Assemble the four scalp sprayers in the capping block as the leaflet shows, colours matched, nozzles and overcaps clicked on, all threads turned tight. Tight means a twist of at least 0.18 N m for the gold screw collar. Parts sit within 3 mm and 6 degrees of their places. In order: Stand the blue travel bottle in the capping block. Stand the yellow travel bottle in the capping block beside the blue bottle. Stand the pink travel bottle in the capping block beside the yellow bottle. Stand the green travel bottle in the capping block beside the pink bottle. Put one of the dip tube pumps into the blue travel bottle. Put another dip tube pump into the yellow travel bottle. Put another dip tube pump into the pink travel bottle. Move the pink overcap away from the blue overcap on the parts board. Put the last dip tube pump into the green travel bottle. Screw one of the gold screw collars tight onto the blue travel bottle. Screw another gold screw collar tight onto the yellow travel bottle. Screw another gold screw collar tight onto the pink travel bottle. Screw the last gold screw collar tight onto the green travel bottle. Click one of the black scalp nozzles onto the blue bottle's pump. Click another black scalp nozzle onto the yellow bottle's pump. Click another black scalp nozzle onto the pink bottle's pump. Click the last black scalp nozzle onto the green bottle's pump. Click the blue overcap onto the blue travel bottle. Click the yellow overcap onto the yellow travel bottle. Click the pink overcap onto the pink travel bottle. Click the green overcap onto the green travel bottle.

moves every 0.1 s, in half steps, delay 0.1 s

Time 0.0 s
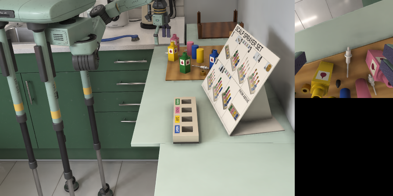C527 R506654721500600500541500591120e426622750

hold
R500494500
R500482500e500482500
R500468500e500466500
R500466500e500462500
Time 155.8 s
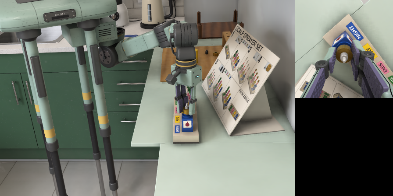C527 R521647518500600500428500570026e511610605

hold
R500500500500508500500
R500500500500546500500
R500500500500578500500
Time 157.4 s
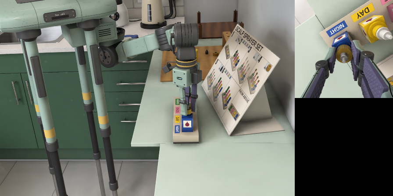C527 R521648518499600500573501568025e512614604

R500500500501612498500e498504496
R500500500500614497500
R500500500498612499500e502502501
R503500500500612500500
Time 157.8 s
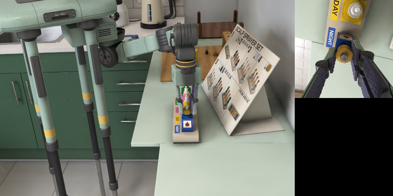C527 R521648518500600500600500494025e513615604

R503500500500614500500
R501500498498612499500e503502500
R500500500498612499500
R500500500498606499500
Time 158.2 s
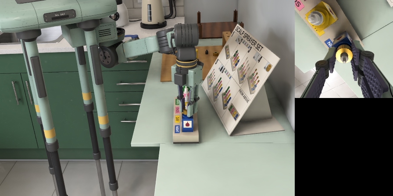C527 R521648518499600500572501430025e513616603

R500500500498586499500
R500500500500558500500e499498502
R500500500500546500500
R500498500500542500500
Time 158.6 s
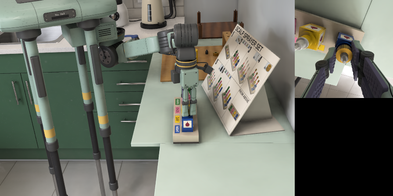C527 R521648519499600500515500401025e513617603

R501500498498542499500
R501500498498542499500
R500500500498542499500
R500500500500544500500
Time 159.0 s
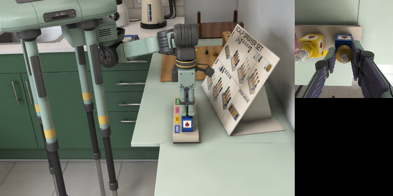C527 R521648518500600500490500401026e513617603

R500500500500544500500e499494502
R500500500500542500500
R500500500500538500500
R500500500500532500500
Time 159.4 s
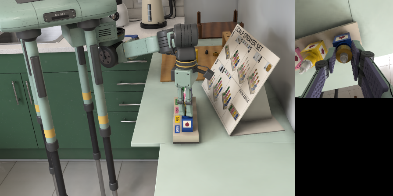C527 R521648518500600500458500409026e513617603

R500500500500526500500
R500500500500518500500
hold
hold
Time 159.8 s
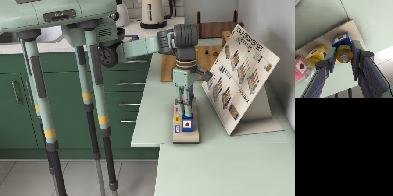C527 R521648518500600500445500417026e513618603

R500498500500502500518
hold
hold
hold
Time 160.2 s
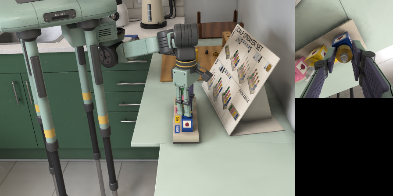C527 R521648518500600500444500417031e513617603

hold
hold
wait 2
R500472500
R499444504
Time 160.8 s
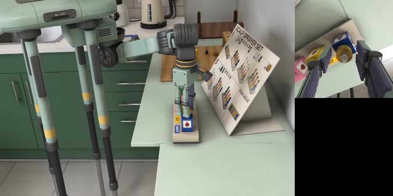C527 R521648518500600500444500417044e513617603

R493422522498494499500
R490426545500486500500
R484450574500476500500e541472568
R479480598500470500500e564486594
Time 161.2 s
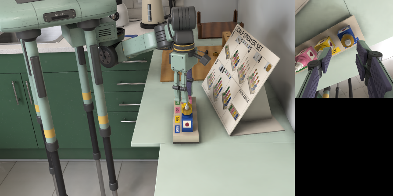C527 R520633525500600500449500414044e514610609

R476504611502466501500e568500607
R474512610502466501500e556508606
R474516610502464501500e548508604
R475518613502464504500e539510602
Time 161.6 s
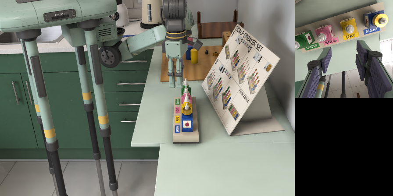C527 R515633547501600499471499404044e526610631

R475518615502464504500e530508603
R476518614502466504500e523508603
R479518613503464502500e516506605
R486518614503462502500e501488618
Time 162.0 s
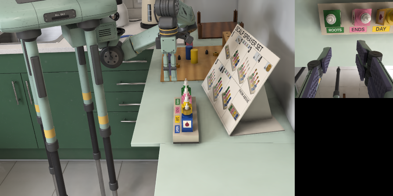C527 R510636570501600499496499400044e532612654

R497518610503462502500e486478627
R506518612502460504500e482490629
R517520608500460503500e481508620
R528520604502460501500
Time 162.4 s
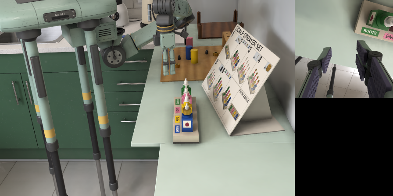C527 R509640591501600499520499402044e529609673

R539520599502460501500
R548518591502460501500e467520599
R559518587502460501500e449496597
R568518585502460501500e445492589
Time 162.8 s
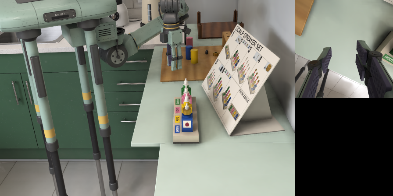C527 R517644611501600499547499412044e524614696

R578518579502460501500e457508570
R585520570502462501500e470516550
R594518565500464500500e479518537
R598516560501464498500e485514526
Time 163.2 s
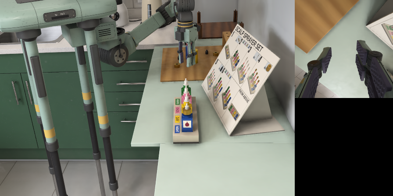C527 R535648629499600500573500431044e514616713

R601516557501464498500e492512517
R602518555501464498500e497512510
R602516555501466498500e500506503
R602518555501466498500e505508497
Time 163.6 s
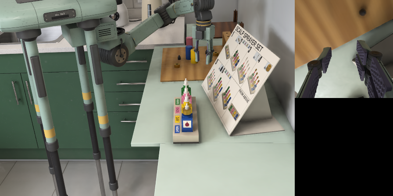C527 R552651640499600499586501449044e513618716

R600516551501466498500e510506490
R598516550501466498500e517510485
R588514544501470496500e514504486
R571512539501476496500
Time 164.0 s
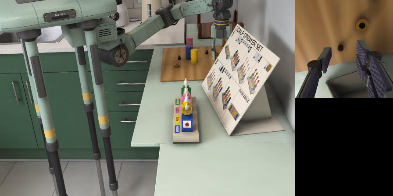C527 R576655652498600500597501475044e515620713

R544506522501486498500
hold
R502500497
hold
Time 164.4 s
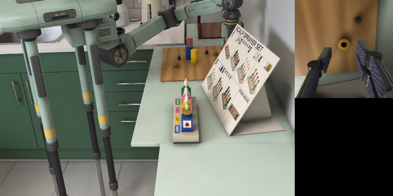C527 R583656656499600500599501483044e517620712

hold
hold
R500522500
R498544499
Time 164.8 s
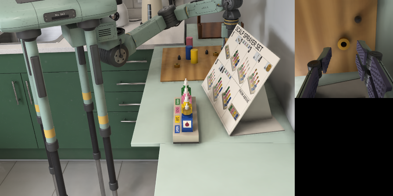C527 R583657656499600500599501483044e517621712

R500552500
R500548500e500522510
R500536500e497510508
R500528500e498510506
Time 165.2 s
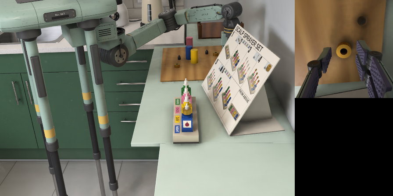C527 R583666656499600500599501483044e517625714

hold
R500504500
hold
R498500499500500500460
R501500498500500500460
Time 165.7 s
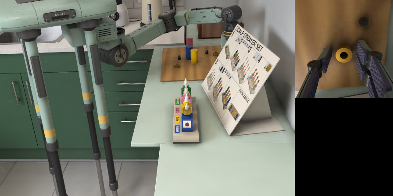C527 R583669656499600500599501483044e517626715

R501500498500500500460
R500500500500500500461
hold
hold
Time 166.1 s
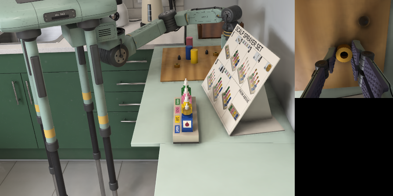C527 R583669656499600500599501483026e517626715

hold
hold
hold
hold
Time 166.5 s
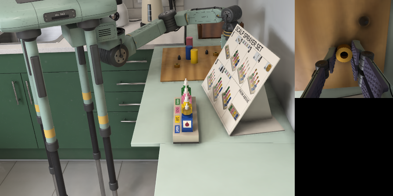C527 R583669656499600500599501483026e517626715

R498474499
R494448495500496500500
R474430482500484500500
R451436469500472500500e486456499
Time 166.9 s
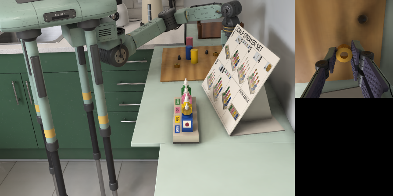C527 R581661655500600500599500488025e516622713

R428448456500460500500e479454504
R416468449500454500500e478462505
R411478445499450502500e480464502
R409478441499448502500e481460498
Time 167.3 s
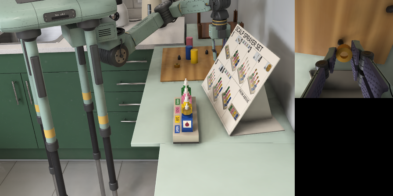C527 R565652644501600500598499519025e512614714

R409476441499446502500e482456494
R409478441500446503500e486458489
R412478438498446503500e501478483
R414478434499446502500e517494475
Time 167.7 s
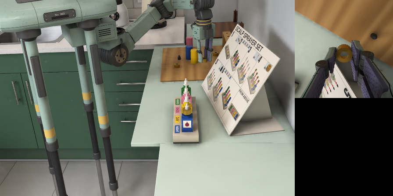C527 R548648633501600501586499551025e509606713

R422478431499446502500e524494463
R426476423500444503500e533490449
R435476415499442502500e537488435
R441476410499442502500e544494425
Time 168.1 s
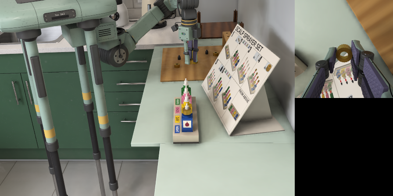C527 R532643618500600501560499580025e513604706

R451476405499440502500e541492413
R459474401499440502500e537488405
R468476398500440500500e531488397
R480476397498442499500e525490395
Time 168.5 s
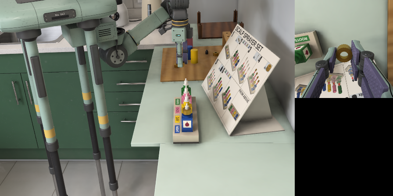C527 R522638598500600501521499598025e521601688

R488476393498444499500e520496391
R495476394498446499500e517504388
R502478394498448499500e507502391
R506480393498446499500
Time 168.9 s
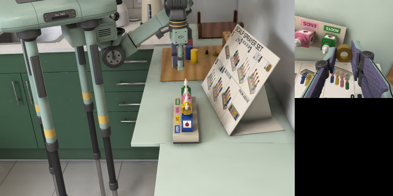C527 R520633576499600501481499598025e526600664

R509478392498448499500e485492394
R509478392497448498500e482502391
R510480393498448499500
R509486395498448499500
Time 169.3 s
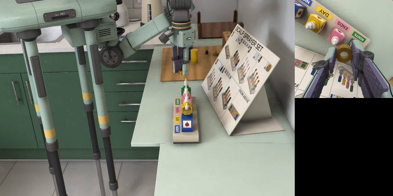C527 R521628551499600501442499582025e522599635

R508510409497456498500
R507536427498464496500
R509552456498478499500
R505548484
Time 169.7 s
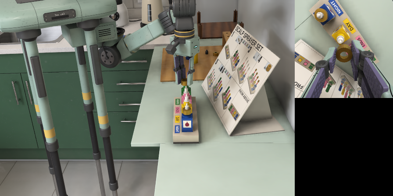C527 R522633536499600501423499564025e517602620

R504534498
hold
hold
hold
